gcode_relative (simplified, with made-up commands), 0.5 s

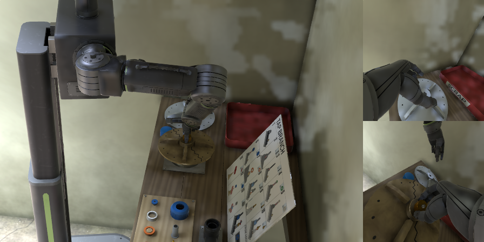R 379 15 103, 0 0 -100, 16 99 1, 22, tips 14 19 104, 20 53 105, 5 54 105, -8 34 51, -18 33 46. L 389 252 148, 71 -29 -64, -38 -92 0, 42, tips 13 -2 105, 13 -77 105, 5 -36 62, -8 -34 55, -18 -33 50. Base. Camera 94 -1470 1279, 14 79 -59, 99 -13 6

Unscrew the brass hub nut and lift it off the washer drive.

T1 G91 G1 X0.8 Y0.2 Z0.3 A0.1 B-0.1 C30.0 S19.8
T1 M100 (thumb) 0.3 -12.8 2.4
T1 M100 (index) 1.1 7.2 1.7
T1 M100 (middle) 0.0 5.2 1.5
T1 M100 (ring) 0.1 -0.1 0.5
T1 M100 (little) -0.4 0.0 0.9
T2 G91 G1 X0.3 Y0.5 Z-0.2 A0.0 B0.0 C0.0 S42.4
